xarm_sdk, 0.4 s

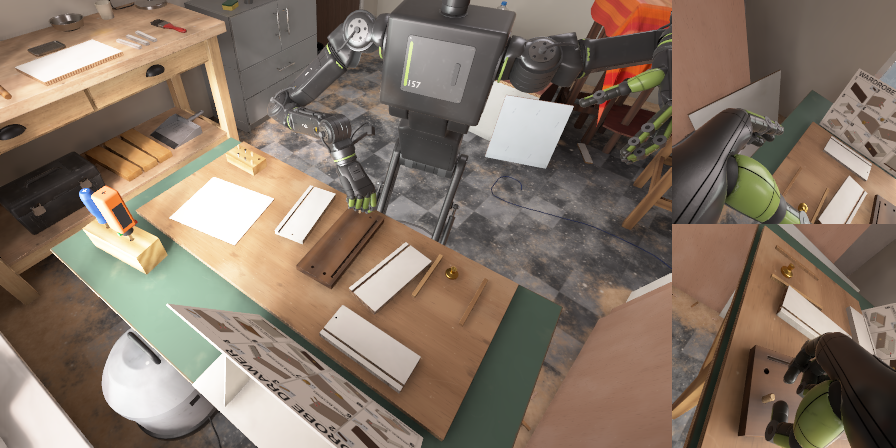R 353 -80 877, 5 0 -100, 48 88 2, 11, tips 17 29 106, 18 65 108, 7 44 71, -10 41 62, -22 40 57. L 352 340 1257, 35 -65 -68, -77 -61 19, 96, tips 15 12 123, 21 -106 124, 4 -106 125, -13 -107 122, -28 -104 102. Base. Camera 1025 149 1594, -61 -27 -74, -42 91 1
right.set_servo_cartesian([353.0, -79.7, 877.0, 178.8, 2.7, 151.2])
right.set_gripper_position(94)
right.move_thumb(17.5, 28.6, 106.4)
right.move_index(17.6, 64.6, 107.8)
right.move_middle(6.6, 43.9, 71.5)
right.move_ring(-10.1, 41.1, 61.7)
right.move_little(-21.8, 39.7, 57.3)
left.set_servo_cartesian([352.0, 340.3, 1257.0, 164.4, -45.2, -40.2])
left.set_gripper_position(850)
left.move_thumb(15.0, 12.0, 123.1)
left.move_index(21.1, -105.6, 124.2)
left.move_middle(4.0, -106.2, 125.3)
left.move_ring(-12.6, -106.9, 121.5)
left.move_little(-28.2, -104.4, 102.2)
base.move(0.0, 0.0, 0.0)

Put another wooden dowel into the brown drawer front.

right.set_servo_cartesian([366.9, -90.4, 955.6, 178.5, 2.3, 144.7])
right.set_gripper_position(82)
right.move_thumb(17.4, 29.9, 106.6)
right.move_index(17.6, 64.4, 107.8)
right.move_middle(6.6, 43.9, 74.5)
right.move_ring(-10.1, 39.9, 66.1)
right.move_little(-21.3, 39.4, 59.3)
left.set_servo_cartesian([352.0, 340.2, 1256.9, 164.3, -45.1, -40.2])
